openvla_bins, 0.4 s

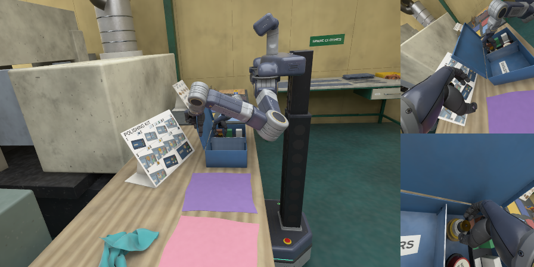R 126 2 1425, 7 93 35, -78 -16 60, 42, tips 15 18 124, 24 75 125, 7 75 125, -10 41 64, -22 40 58. L -6 -18 1008, 4 86 51, 20 49 -85, 55, tips 15 -12 124, 24 -82 125, 6 -82 125, -10 -40 66, -21 -40 60. Base. Camera 603, -8 -93 -35

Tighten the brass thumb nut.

129 128 128 119 29 90 112 128 128 128 128 128 128 128 128 128 128 128 129 128 128 128 128 128 128 128 128 128 146 128 128 128 128 128 128 128 128 128 128 128 128 128 128 128 128 128 128
